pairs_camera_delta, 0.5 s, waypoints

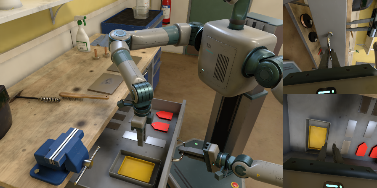R 1 206 918, 0 82 58, 30 -55 78, 23. L 186 259 957, -78 -6 62, -29 -84 -45, 11. Camera 805, 0 -82 -57

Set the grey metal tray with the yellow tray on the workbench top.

R: position x=-3 y=+6 z=-7 rotation rx=-0.5 ry=+0.1 rz=+0.4 grip=-1 | L: position x=+1 y=-2 z=-1 rotation rx=+0.6 ry=-0.1 rz=+0.0 grip=-11
